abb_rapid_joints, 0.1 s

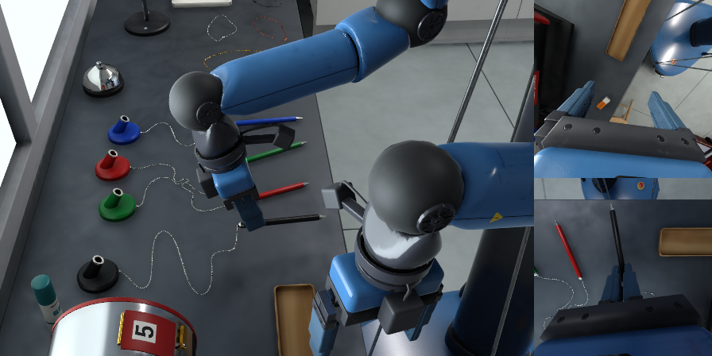R joints 23 -5 93 7 -103 13, 331 -291 73, -20 21 -96, 57 82 6, 9. L joints -29 12 94 3 -103 90, 459 -11 185, 2 -8 -100, -87 50 -6, 94. Torso joints 819. Camera 809 165 757, -55 -49 -68, -66 75 0
T_ROB_R: MoveAbsJ [22.7,-5.2,92.5,7.1,-102.6,12.6], vmax, fine, tool0;
T_ROB_R: g_MoveTo 8.7;
T_ROB_L: MoveAbsJ [-29.2,12.2,93.8,3.4,-102.8,90.0], vmax, fine, tool0;
T_ROB_L: g_MoveTo 94.0;
Set_torso [818.9];

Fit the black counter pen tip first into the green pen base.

T_ROB_R: MoveAbsJ [22.5,-5.3,93.6,6.9,-102.0,10.6], vmax, fine, tool0;
T_ROB_R: g_MoveTo 0.0;
